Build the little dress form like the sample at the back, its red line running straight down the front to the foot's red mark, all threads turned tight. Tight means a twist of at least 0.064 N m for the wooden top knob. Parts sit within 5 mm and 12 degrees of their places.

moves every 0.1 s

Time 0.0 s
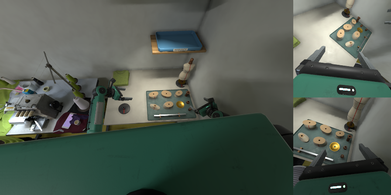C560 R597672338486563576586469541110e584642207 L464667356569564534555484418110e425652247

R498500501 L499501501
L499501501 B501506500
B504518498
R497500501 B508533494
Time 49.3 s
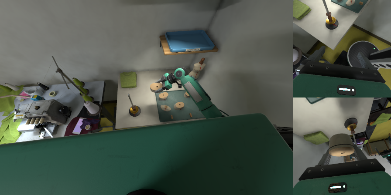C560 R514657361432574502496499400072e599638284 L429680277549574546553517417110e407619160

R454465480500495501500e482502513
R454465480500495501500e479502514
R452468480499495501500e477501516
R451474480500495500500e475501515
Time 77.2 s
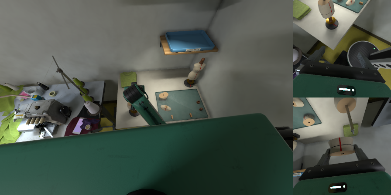C560 R479639347494574567400499491076e539651263 L430680277549574546553517417110e408619161

R469503490e507496525
R479503493e506498516
R488502495e504500506
Re505501500
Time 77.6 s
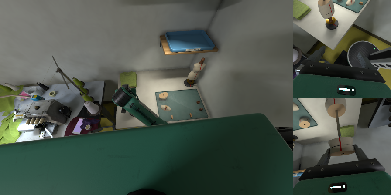C560 R469639344493574567400499491076e538649270 L430680277549574546553517417110e407619160

R498500498
hold
R499501499
hold
hold
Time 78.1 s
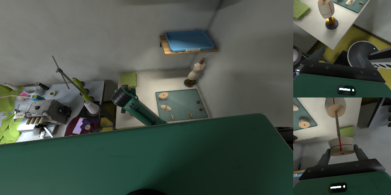C560 R469639343493574567400499491076e538649270 L430680277549574546553517417110e407619160

R498502499
hold
R499502499
hold
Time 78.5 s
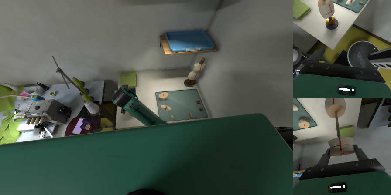C560 R469640344493574567400499491076e538649270 L430680277549574546553517417110e407619160

hold
hold
R500502500
R501504501500501500500
R501504502
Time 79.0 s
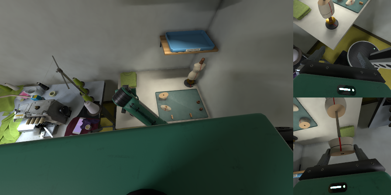C560 R469641344494574567400499492076e538649270 L430680277549574546553517417110e407619160

R501504502
R501505501501500500500
R501505501501501500500
R500505500
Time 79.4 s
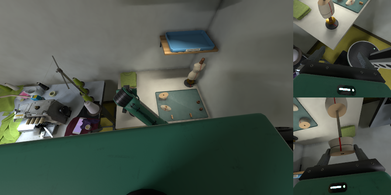C560 R470642345494574567400499492076e539650269 L430680277549574546553517417110e407619160

R499506499
R499506499
R499505499
R499505499
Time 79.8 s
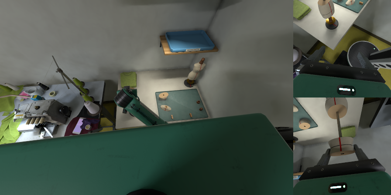C560 R470645345494574567400499493076e540650269 L430680277549574546553517417110e407619160

R499506499
R499506499
R499506499
R499506499
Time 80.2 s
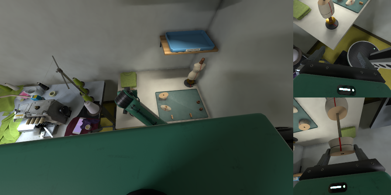C560 R470647345494574567400499493076e541650268 L430680277549574546553517417110e407619160

R499506499
R499506499
R499505499
hold
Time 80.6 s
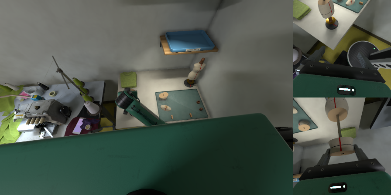C560 R470649346494574567400499493076e542651267 L430680277549574546553517417110e407619160

hold
hold
R499507499
R499515499
R499524499e516503496
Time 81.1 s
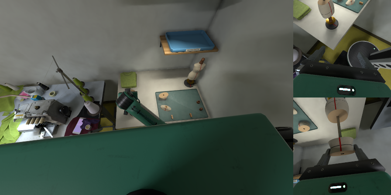C560 R470652346494574567400499493076e543651266 L430680277549574546553517417110e407619160

R499531498
R499537499500499499500
R499541499
R498539498500499500500
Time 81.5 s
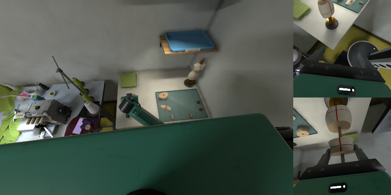C560 R470668345494574567400500492076e547652263 L430680277549574546553517417110e407619160

R499534498
R499526499e513502498
R499518499
R499511500
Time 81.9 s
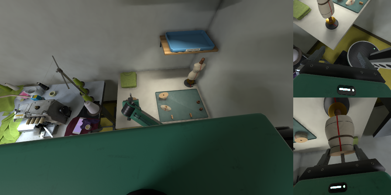C560 R470680345494574567400499491076e550653262 L430680277549574546553517417110e407619160

R499508499
hold
R500504499
hold
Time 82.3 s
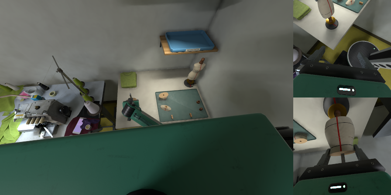C560 R470681345493574567400499491076e550653262 L430680277549574546553517417110e407619161

hold
R500504500500500499520
R500503500
R500502500
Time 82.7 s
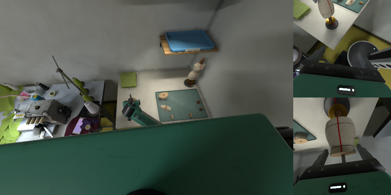C560 R470681345494574567400500491096e550653262 L430680277549574546553517417110e407619160

R499499498
R499498491
R500497483
R503494474
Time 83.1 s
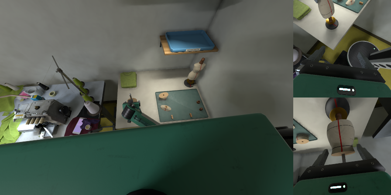C560 R471680340494574567400500491096e551653259 L430680277549574546553517417110e407619160

R507492469500499500500
R521498483499493499500e541501492
R536507502499485498500e563498509
R539512519499476498500e577491524
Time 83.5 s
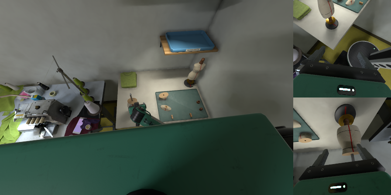C560 R482680336484575565403501475096e566654257 L430680277549574546553517417110e407619161

R535514527498469498500e579481537
R533515529498466497500e579471546
R532515527498466497500e574462549
R533514526498467497500e568453551
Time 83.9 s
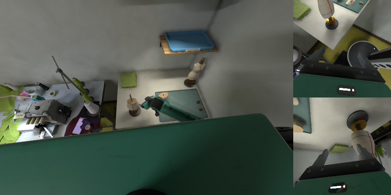C560 R495686346461577550424503436096e595643275 L430680277549574546553517417110e407619160

R534514526498467498500
R534514525498468498500
R533512523498470498500
R532511522498472498500
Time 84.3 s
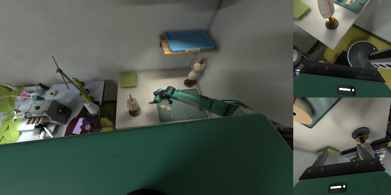C560 R511693358444580522468503405096e613622297 L429680276549574546553517417110e406619160

R532511522499472498500
R532512522499472498500
R534512522498469498500
R535514522498468498500
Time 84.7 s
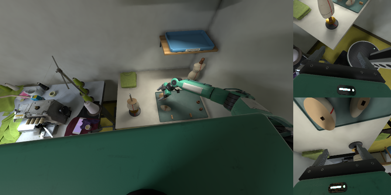C560 R525698368443582498506502400096e612612308 L429680276549574546553517417110e406619160

R534520523499473498500
R530525521500480499500
R524527517500490499500
R517525512
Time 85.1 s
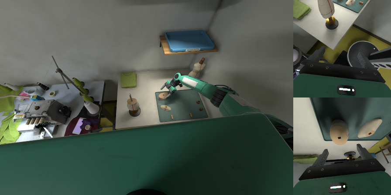C560 R540709378447583480535500406096e598615315 L429680276549574546553517417110e407619159

R510520506
R505513502
hold
R499501499500500500500
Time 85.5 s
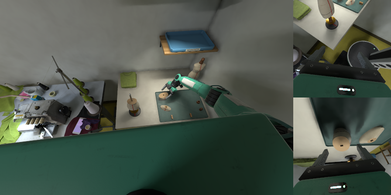C560 R543714380448583480535500406096e592617316 L429680276549574546553517417110e407619160

R499500499
hold
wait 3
R500499498
hold
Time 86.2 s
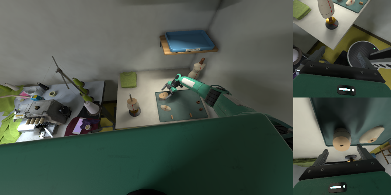C560 R543714380447583480535500406096e592617316 L429680276549574546553517417110e407619160

hold
R499499499
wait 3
Re497508494
Re495513490
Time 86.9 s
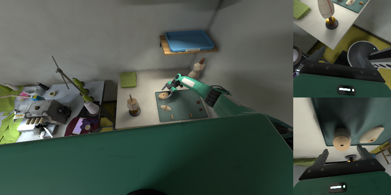C560 R543714380447583480535500406096e592618315 L429680276549574546553517417110e407619160

Re493513491
Re491511492
Re491511492
R499500498e491510493
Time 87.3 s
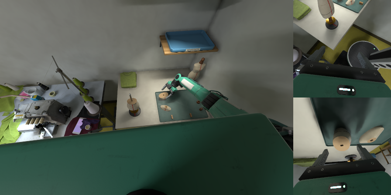C560 R543713380447583480535500406096e589624311 L429679276549574546553517417110e407619160

Re490509494
hold
hold
hold
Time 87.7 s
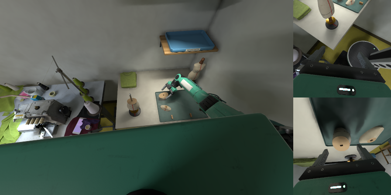C560 R543714380447583480535500406096e587627309 L429680276549574546553517417110e407619160

R497505496501500500496
R495512493
R494519493
R494524495
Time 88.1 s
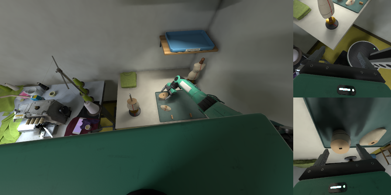C560 R541717379447583481535500406092e584628309 L429679276549574546553517417110e406619160

R494521497
R496515498
R498507498
hold
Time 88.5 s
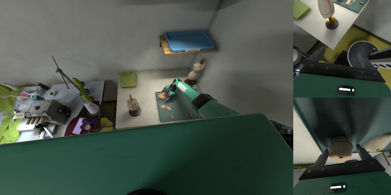C560 R540726378447583480535500406092e576627312 L430680276549574546553517417110e407619160

R500499498
hold
R499499498500500500460
R499499498500500500460
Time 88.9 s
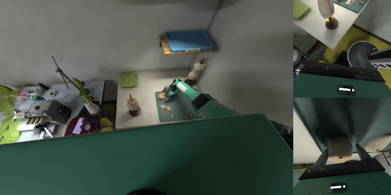C560 R540726378447583480535500406078e576627312 L429679276549574546553517417110e407619160

R499499498500500499460
R499499498500500499490
R499498498500500500490
R499492499500500500490
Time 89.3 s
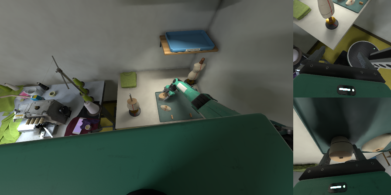C560 R540726378448583480535500406068e576627312 L429680276549574546553517417110e407619160

R500483499
R500472498
R498462496
R492454494500501500500
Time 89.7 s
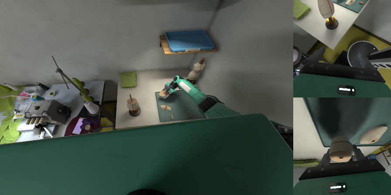C560 R539714378448583481535500406068e587629307 L429679276549574546553517417110e407619160

R485449491500502501500
R477449487499503501500
R470451484499504501500
R465453481500505501500e516498491
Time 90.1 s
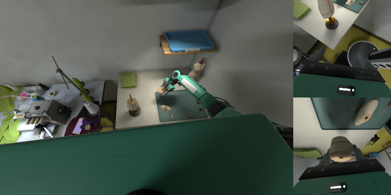C560 R532694374447583483531500405068e598628301 L429679276549574546553517417110e406619160

R463453481500505501500
R464454481499504500500
R463454481499504500500
R463454481500505501500
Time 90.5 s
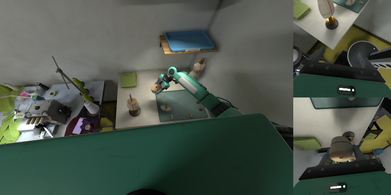C560 R515671365445583487523500403068e600628300 L429680276549574546553517417110e406619160

R463454481500505501500
R464454481500504501500
R463456481500504500500
R460461479500504500500
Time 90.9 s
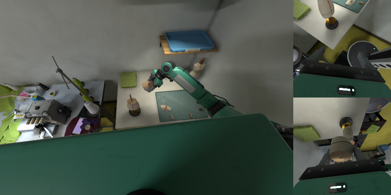C560 R499650357444582492515501401068e595628304 L429680276549574546553517417110e407619160

R457469477500504501500
R454480476500504501500
R454490476500503500500
R458497478500502500500
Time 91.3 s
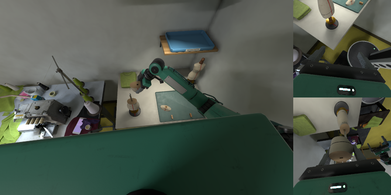C560 R479640347443582495510501400068e582630308 L430680276549574546553517417110e407619160

R465501482
R475502486
R484502491e494506495
R492501495e500504495
